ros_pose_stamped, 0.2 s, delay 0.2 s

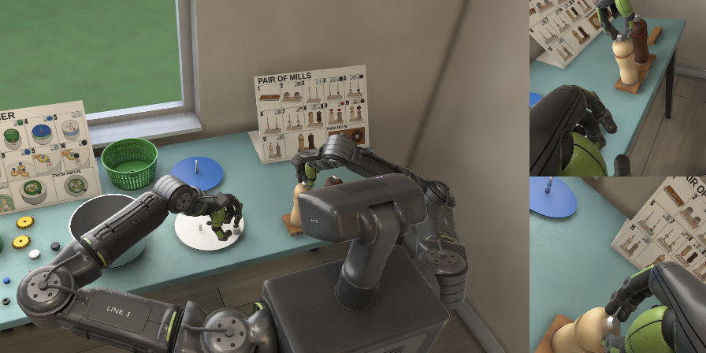R 512 -153 184, 0 1 -100, 100 -1 0, 17, tips 14 30 124, 24 62 125, 6 63 125, -9 40 60, -22 40 55. L 371 104 218, -28 -28 -92, -71 70 0, 14, tips 18 -26 107, 17 -68 108, 6 -44 74, -10 -40 66, -22 -39 59. Base. Camera -336 341 1079, 68 -29 -67, -34 -94 6
right_pose: {position: {x: 0.5116, y: -0.1532, z: 0.1845}, orientation: {x: -0.710, y: -0.704, z: -0.003, w: 0.001}}
right_gripper: {position: 0.0173}
right_thumb: {thumb_x: 0.0136, thumb_y: 0.0302, thumb_z: 0.1244}
right_index: {index_x: 0.0236, index_y: 0.0621, index_z: 0.1250}
right_middle: {middle_x: 0.0057, middle_y: 0.0630, middle_z: 0.1250}
right_ring: {ring_x: -0.0094, ring_y: 0.0403, ring_z: 0.0596}
right_little: {little_x: -0.0218, little_y: 0.0404, little_z: 0.0546}
left_pose: {position: {x: 0.3709, y: 0.1041, z: 0.2175}, orientation: {x: 0.380, y: -0.903, z: 0.076, w: 0.185}}
left_gripper: {position: 0.0143}
left_thumb: {thumb_x: 0.0176, thumb_y: -0.0263, thumb_z: 0.1065}
left_index: {index_x: 0.0173, index_y: -0.0675, index_z: 0.1077}
left_middle: {middle_x: 0.0062, middle_y: -0.0437, middle_z: 0.0741}
left_ring: {ring_x: -0.0096, ring_y: -0.0399, ring_z: 0.0661}
left_little: {little_x: -0.0215, little_y: -0.0388, little_z: 0.0595}
base: {forward: 0.0000, left: 0.0000, turn_left: 0.000}

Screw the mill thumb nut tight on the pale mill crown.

right_pose: {position: {x: 0.5114, y: -0.1538, z: 0.1852}, orientation: {x: -0.477, y: -0.879, z: 0.004, w: 0.002}}
right_gripper: {position: 0.0196}
right_thumb: {thumb_x: 0.0150, thumb_y: 0.0293, thumb_z: 0.1244}
right_index: {index_x: 0.0236, index_y: 0.0632, index_z: 0.1250}
right_middle: {middle_x: 0.0057, middle_y: 0.0633, middle_z: 0.1250}
right_ring: {ring_x: -0.0098, ring_y: 0.0405, ring_z: 0.0645}
right_little: {little_x: -0.0217, little_y: 0.0404, little_z: 0.0564}
left_pose: {position: {x: 0.3708, y: 0.1040, z: 0.2175}, orientation: {x: 0.380, y: -0.903, z: 0.075, w: 0.185}}
left_thumb: {thumb_x: 0.0176, thumb_y: -0.0262, thumb_z: 0.1065}
left_index: {index_x: 0.0173, index_y: -0.0676, index_z: 0.1076}
left_middle: {middle_x: 0.0061, middle_y: -0.0438, middle_z: 0.0742}
left_ring: {ring_x: -0.0097, ring_y: -0.0398, ring_z: 0.0661}
left_little: {little_x: -0.0213, little_y: -0.0387, little_z: 0.0595}
base: {forward: -0.0001, left: 0.0000, turn_left: 0.000}
